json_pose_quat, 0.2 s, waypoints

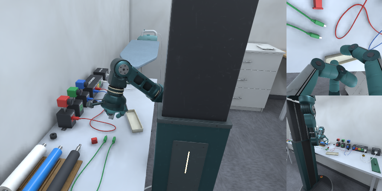R 4 305 130, 43 17 -89, 90 -9 42, 32, tips 0 29 107, 19 11 152, -19 11 152. Base. Camera -704 122 596, 89 7 -45, 10 -99 4
{"arm": {"position": [0.004, 0.305, 0.130], "rotation": [0.090, 0.706, 0.667, 0.219], "gripper": 0.032, "thumb": [0.000, 0.029, 0.107], "index": [0.019, 0.011, 0.152], "middle": [-0.019, 0.011, 0.152]}, "base": [0.000, 0.000, 0.000]}

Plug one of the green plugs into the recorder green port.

{"arm": {"position": [0.006, 0.305, 0.130], "rotation": [0.089, 0.707, 0.667, 0.218]}, "base": [-0.020, 0.000, 0.000]}
